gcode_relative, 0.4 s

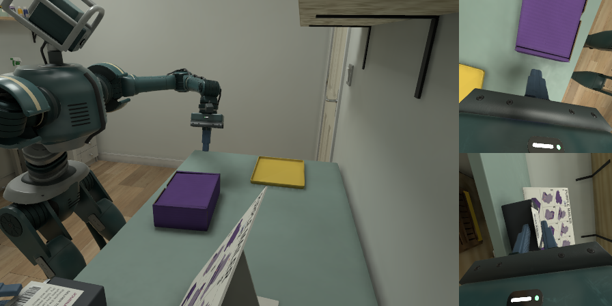R 282 -505 75, 93 37 -6, 5 3 100, 24. L 452 150 148, 2 -33 -94, -100 -8 1, 0. Base. Camera 742 -850 523, -19 92 -35, 98 21 2

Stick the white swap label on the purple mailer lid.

T1 G91 G1 X0.0 Y0.0 Z0.0 A0.0 B0.0 C0.0 S11.7
